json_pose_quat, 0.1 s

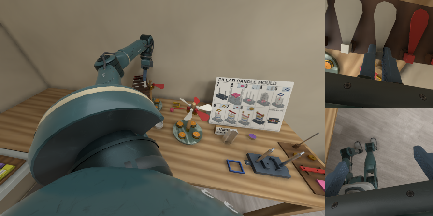R 410 -302 1296, 0 0 -100, 0 -100 0, 110. L 290 698 1041, -20 -10 -98, 37 91 -17, 12. Base. Head 61 41. Camera 70 73 1357, 37 66 -65, 87 -49 0
{"right": {"position": [0.410, -0.302, 1.296], "rotation": [0.001, -1.000, 0.000, 0.000], "gripper": 0.110}, "left": {"position": [0.290, 0.698, 1.041], "rotation": [0.089, -0.196, -0.974, 0.067], "gripper": 0.012}, "base": [0.000, 0.000, 0.000], "head": [1.061, 0.711]}

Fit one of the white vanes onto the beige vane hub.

{"right": {"position": [0.411, -0.301, 1.296], "rotation": [0.000, -1.000, 0.000, 0.000]}, "left": {"position": [0.288, 0.700, 1.041], "rotation": [0.088, -0.179, -0.978, 0.068], "gripper": 0.007}}
